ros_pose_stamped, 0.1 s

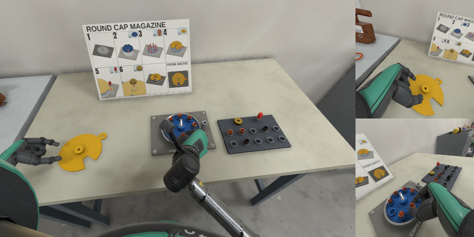R 401 74 58, 50 49 -71, 70 -71 0, 4, tips 15 33 124, 16 58 126, 7 45 62, -10 43 56, -22 41 51. L 248 457 64, 50 -51 -70, -71 -71 1, 27, tips 15 -18 125, 15 -76 126, 6 -43 74, -10 -40 66, -21 -39 60. Base. Head 13 49. Camera 93 18 532, 61 15 -78, 23 -97 -1
right_pose: {position: {x: 0.4014, y: 0.0737, z: 0.0575}, orientation: {x: -0.856, y: -0.350, z: -0.352, w: 0.142}}
right_gripper: {position: 0.0039}
right_thumb: {thumb_x: 0.0147, thumb_y: 0.0327, thumb_z: 0.1243}
right_index: {index_x: 0.0162, index_y: 0.0582, index_z: 0.1257}
right_middle: {middle_x: 0.0067, middle_y: 0.0450, middle_z: 0.0623}
right_ring: {ring_x: -0.0103, ring_y: 0.0426, ring_z: 0.0557}
right_little: {little_x: -0.0218, little_y: 0.0414, little_z: 0.0512}
left_pose: {position: {x: 0.2475, y: 0.4575, z: 0.0638}, orientation: {x: 0.854, y: -0.351, z: 0.354, w: 0.151}}
left_gripper: {position: 0.0268}
left_thumb: {thumb_x: 0.0154, thumb_y: -0.0179, thumb_z: 0.1246}
left_index: {index_x: 0.0151, index_y: -0.0760, index_z: 0.1259}
left_middle: {middle_x: 0.0062, middle_y: -0.0433, middle_z: 0.0739}
left_ring: {ring_x: -0.0101, ring_y: -0.0403, ring_z: 0.0659}
left_little: {little_x: -0.0215, little_y: -0.0394, little_z: 0.0595}
base: {forward: 0.0000, left: 0.0000, turn_left: 0.000}
head: {pan: 0.235, tilt: 0.848}

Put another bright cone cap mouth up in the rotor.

right_pose: {position: {x: 0.4014, y: 0.0740, z: 0.0514}, orientation: {x: -0.856, y: -0.350, z: -0.353, w: 0.142}}
right_gripper: {position: 0.0000}
right_thumb: {thumb_x: 0.0166, thumb_y: 0.0449, thumb_z: 0.1206}
right_index: {index_x: 0.0180, index_y: 0.0460, index_z: 0.1216}
right_middle: {middle_x: 0.0067, middle_y: 0.0450, middle_z: 0.0622}
right_ring: {ring_x: -0.0104, ring_y: 0.0429, ring_z: 0.0553}
right_little: {little_x: -0.0212, little_y: 0.0408, little_z: 0.0516}
left_pose: {position: {x: 0.2475, y: 0.4574, z: 0.0639}, orientation: {x: 0.854, y: -0.352, z: 0.354, w: 0.151}}
left_gripper: {position: 0.0267}
left_index: {index_x: 0.0151, index_y: -0.0758, index_z: 0.1259}
left_middle: {middle_x: 0.0066, middle_y: -0.0432, middle_z: 0.0738}
left_ring: {ring_x: -0.0101, ring_y: -0.0403, ring_z: 0.0660}
left_little: {little_x: -0.0213, little_y: -0.0395, little_z: 0.0595}
